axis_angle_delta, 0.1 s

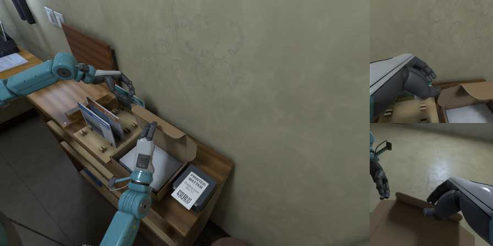R 577 -14 221, 74 64 -19, 25 0 97, 22, tips 14 31 124, 19 65 125, 4 70 125. L 625 187 226, 22 -67 -71, -95 -31 0, 23, tips 16 -27 124, 21 -66 126, 4 -65 125. Base. Camera 350 -372 700, 51 47 -72, 72 -70 6

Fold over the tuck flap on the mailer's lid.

right position: 0.0 -2.8 1.0; rotation: 0.08 1.00 0.02 9.6; gripper: 3.0; thumb: 0.1 -0.4 0.0; index: 0.2 0.4 0.0; middle: 0.0 0.3 -0.1
left position: 0.0 0.0 0.0; rotation: 0.87 0.25 0.42 0.1; gripper: 2.3; thumb: 0.0 0.0 0.0; index: 0.0 0.0 0.0; middle: 0.0 0.0 0.0
